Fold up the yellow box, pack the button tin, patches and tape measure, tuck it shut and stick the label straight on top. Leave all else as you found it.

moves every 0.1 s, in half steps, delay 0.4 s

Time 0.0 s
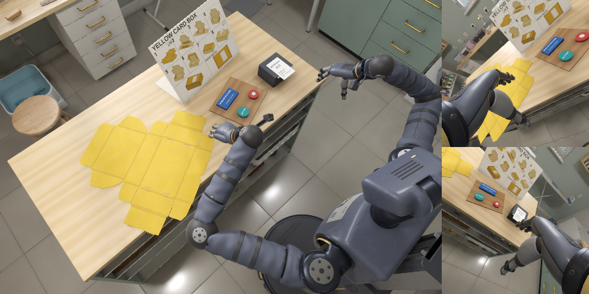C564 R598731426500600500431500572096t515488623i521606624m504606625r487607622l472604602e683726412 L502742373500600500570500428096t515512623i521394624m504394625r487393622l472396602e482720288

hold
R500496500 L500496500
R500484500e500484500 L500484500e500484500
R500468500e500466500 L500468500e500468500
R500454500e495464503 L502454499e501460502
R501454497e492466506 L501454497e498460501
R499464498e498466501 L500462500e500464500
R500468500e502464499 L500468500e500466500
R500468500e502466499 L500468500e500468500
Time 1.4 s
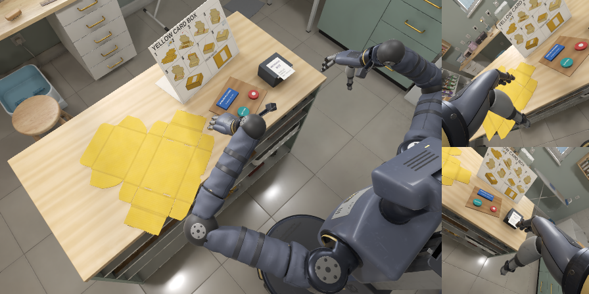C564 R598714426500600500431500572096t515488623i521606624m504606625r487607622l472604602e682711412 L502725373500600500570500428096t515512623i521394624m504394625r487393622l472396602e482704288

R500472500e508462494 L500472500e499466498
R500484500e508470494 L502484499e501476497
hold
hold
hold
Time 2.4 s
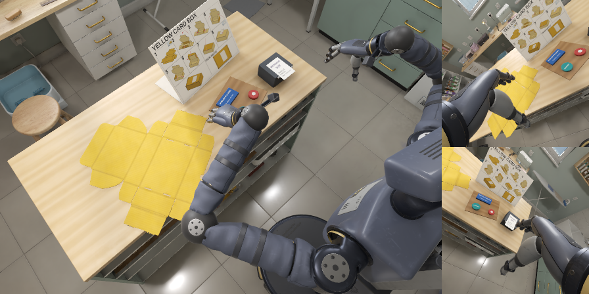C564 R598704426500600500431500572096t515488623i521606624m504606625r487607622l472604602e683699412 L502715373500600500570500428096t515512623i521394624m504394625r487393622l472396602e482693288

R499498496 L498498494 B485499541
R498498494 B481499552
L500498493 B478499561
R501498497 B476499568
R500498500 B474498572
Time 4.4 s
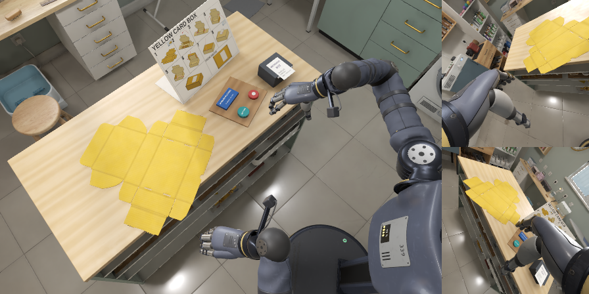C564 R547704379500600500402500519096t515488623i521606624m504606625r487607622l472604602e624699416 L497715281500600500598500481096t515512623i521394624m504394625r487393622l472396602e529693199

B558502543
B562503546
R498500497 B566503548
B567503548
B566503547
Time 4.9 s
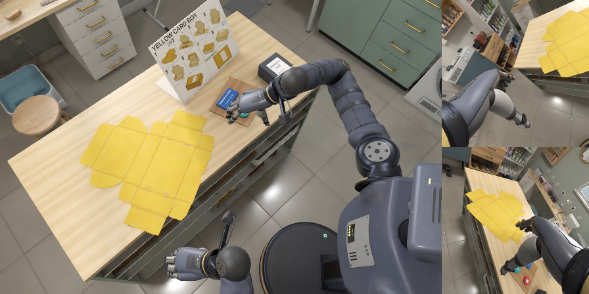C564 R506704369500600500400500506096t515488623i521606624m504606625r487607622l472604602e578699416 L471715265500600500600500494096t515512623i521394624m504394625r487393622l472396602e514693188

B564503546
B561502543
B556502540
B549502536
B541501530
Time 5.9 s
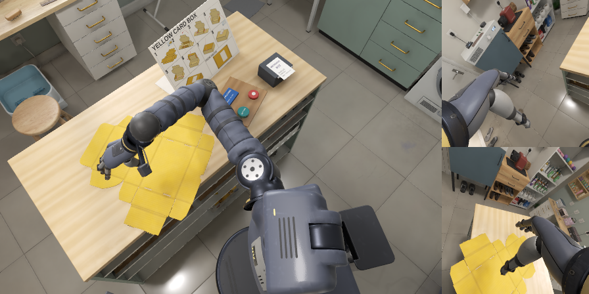C564 R421704325501600500403501475096t515488623i521606624m504606625r487607622l472604602e476699393 L420716216500600500597500525096t515512623i521394624m504394625r487393622l472396602e486693157

B497500484
B495500475
B493501467
R499500503 L499500503 B492501459
B491501452
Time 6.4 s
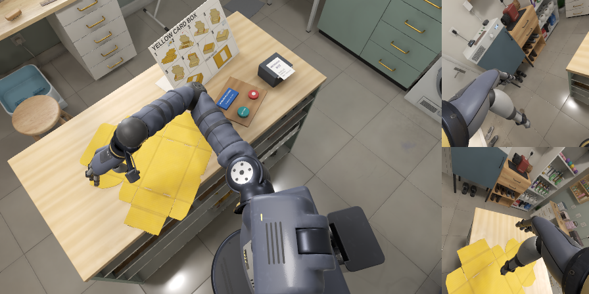C564 R420704326500600500403500475096t515488623i521606624m504606625r487607622l472604602e474699393 L418715216500600500597500525096t515512623i521394624m504394625r487393622l472396602e482693157

L502498503 B490501445
R504500502 B488501439
L501500502 B487501433
B486501429
R503498501 B486501425
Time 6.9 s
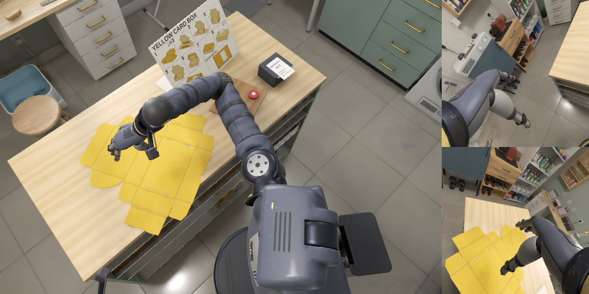C564 R435704347500600500400500492096t515488623i521606624m504606625r487607622l472604602e500699404 L415715239500600500600500508096t515512623i521394624m504394625r487393622l472396602e468693170

B485501423
B485502421
B485502420
B485502421
B485502423
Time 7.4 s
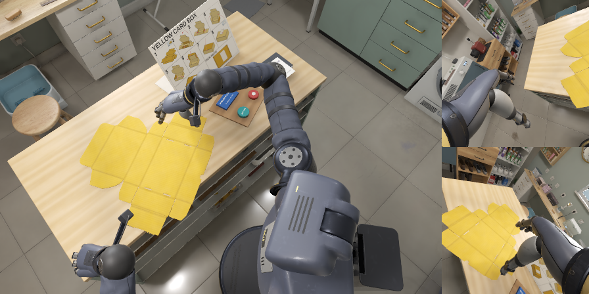C564 R468704376500600500402500520096t515488623i521606624m504606625r487607622l472604602e547699413 L419715278500600500598500481096t515512623i521394624m504394625r487393622l472396602e451693197

B486502425
B487502428
B487501432
B488501437
B489501442
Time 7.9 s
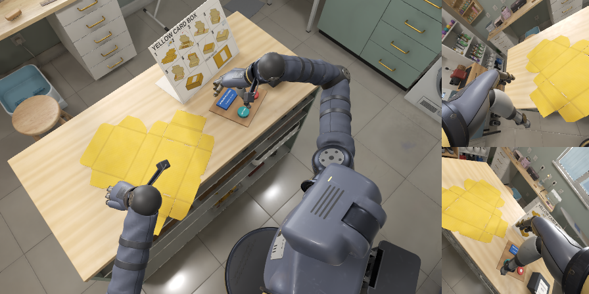C564 R512704396500600500412500548096t515488623i521606624m504606625r487607622l472604602e598699407 L435715317500600500588500452096t515512623i521394624m504394625r487393622l472396602e441693230

B490501448
B492501456
R497500499 B494501464
R494500499 B495501471
L496500498 B496501479
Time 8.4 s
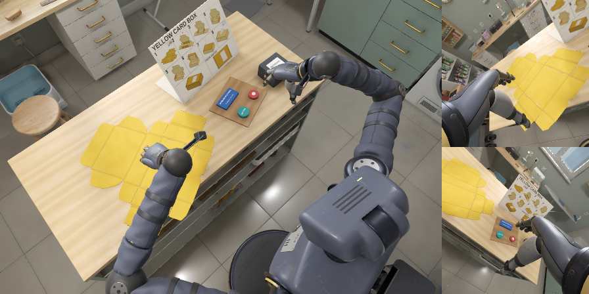C564 R549704401500600500426500568096t515488623i521606624m504606625r487607622l472604602e635699392 L456715343500600500574500433096t515512623i521394624m504394625r487393622l472396602e441693256

B498501489
R497500499 L498500497
hold
hold
hold
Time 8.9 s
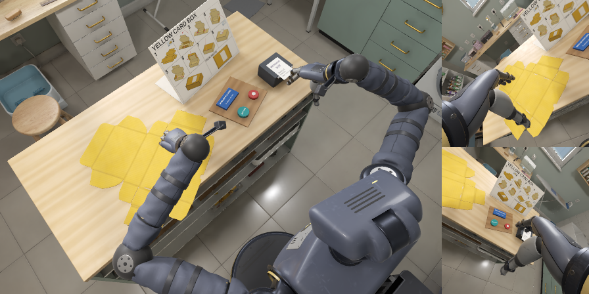C564 R564704401500600500433500574096t515488623i521606624m504606625r487607622l472604602e648699384 L465715351500600500567500426096t515512623i521394624m504394625r487393622l472396602e443693267

hold
B500500500
Lt514491502i501494498m500497500
Lt545464498i502482491m500486497r499494498l499499499
Lt558435481i504473484m500477494r498484493l497496498
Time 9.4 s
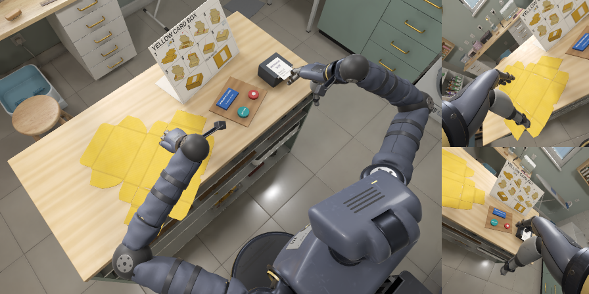C564 R563704401500600500433500574096t515488623i521606624m504606625r487607622l472604602e648699384 L465715351500600500567500426096t515512623i521394624m504394625r487393622l472396602e442693267

Lt539416461i504471478m500466485r496470483l493489492
Lt499421454i503482484m500473484l490481483
Lt479450470m500480485r497482485l492485485
Lt482479488r499491491l495490489
Lt490496500i501503503m501503503r499495495l497495493
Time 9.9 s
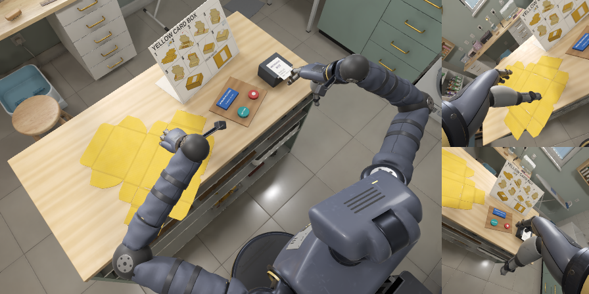C564 R563704401500600500433500574096t515488623i521606624m504606625r487607622l472604602e648699384 L465715351500600500567500426066t579448605i525367608m504367618r485374613l469392600e442693267

Lt495506509i502511510m501548524r500516512l499502501
Lt490513515i502523517m501597505r504571520l505540520
Lt482518515i502520514m501598456r507601485l514577503
Lt480516509i501518510m501555438r506577443l516575465
Li500510505l504540451
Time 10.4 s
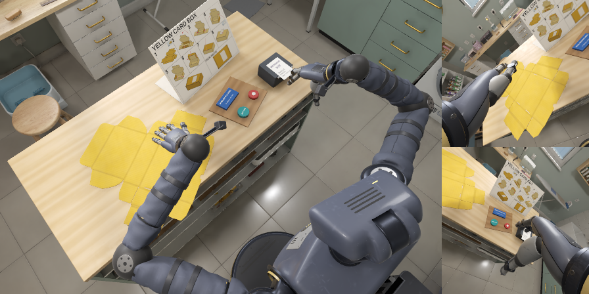C564 R563704401500600500433500574096t515488623i521606624m504606625r487607622l472604602e648699384 L465715351500600500567500426022t557401580i527364604m505364617r482361603l460379587e442693267

Lt493502499l506508470
Lt498502501m500500496r500499494l503499490
Lr500500498l501499496
Rt515509502i501506498m500502500 Lt500502501
Rt545536498i502518491m500514497r499507498l499501499 Lt500501500
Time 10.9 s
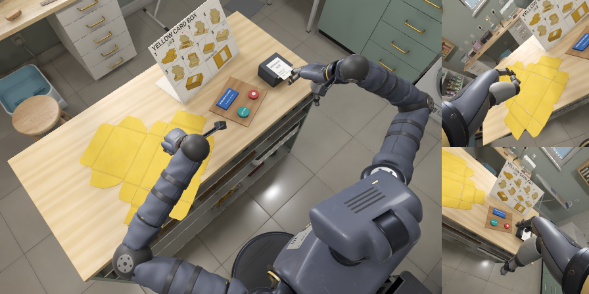C564 R563704401500600500433500574096t515488623i521606624m504606625r487607622l472604602e648699384 L465715351500600500567500426000t533420594i529389621m506460565r490462561l477464559e442693267

Rt558565481i504527484m500523494r498516493l497504498
Rt538584461i504529478m500534485r496530483l493511492
Rt499579455i503518484m501527484l490519483
Rt480551469m501520485r497518485l492515485
Rt481522488l495510489
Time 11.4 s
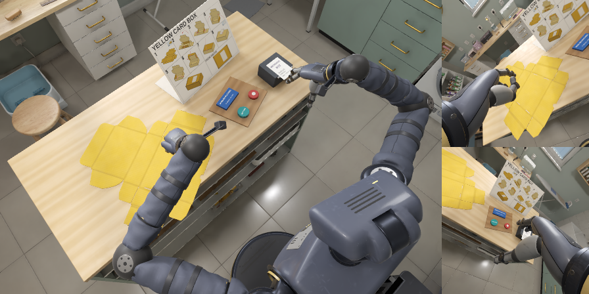C564 R563704401500600500433500574084t562523620i523623616m504621623r486615619l471604602e648699384 L465715351500600500567500426000t533422595i529390621m506460564r490462559l478463555e442693267

Rt490505500i501497503m500498502l497506493
Rt495494509i502489510m500457522r501481514l499498501
Rt490486515i502477517m500406508r505425518l505459521
Rt483481515i502475516m501401460r507399480l514422505
Rt479485510i501482510m501440442r506426443l516425466
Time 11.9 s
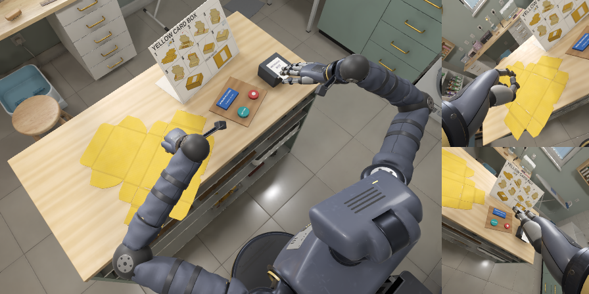C564 R563704401500600500433500574028t559602575i526640601m505651605r482643599l460624585e648699384 L465715351500600500567500426000t533422595i529390621m506460564r490462559l478463555e442693267

Rt486492504i500492504r503472449l504459451
Ri500497502m500499487l506492471
Rt498497500m500500494r500500494
Ri500499500m500501495r500501495l501501496
hold
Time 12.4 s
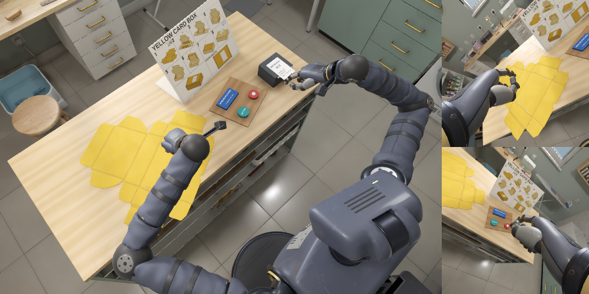C564 R563704401500600500433500574000t535582594i529611621m506539571r490537566l475536565e648699384 L465715351500600500567500426000t533422595i529390621m506460564r490462559l478463555e442693267

L498502501501504497500
Rt500499500 L495504503502508496500e499524496
Re500498500 L491506504501512494500e499540496
L486508504503516493500e500548493
L479510504504520492500e502554492
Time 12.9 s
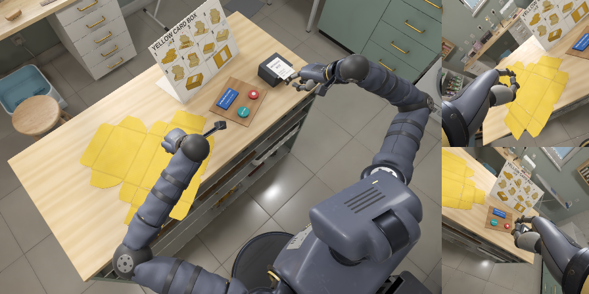C564 R563704401500600500433500574000t533579594i529610621m506540564r490537558l478537555e648699384 L465715352501600500566499425000t533422595i529390621m506460564r490462559l478463555e442693266

L471514503506520491500e503564483
L459522496507520493500e507572481
L446526490508520494500e511576476
L434534484511518495500e515582468
L423544474511514498500e520582461
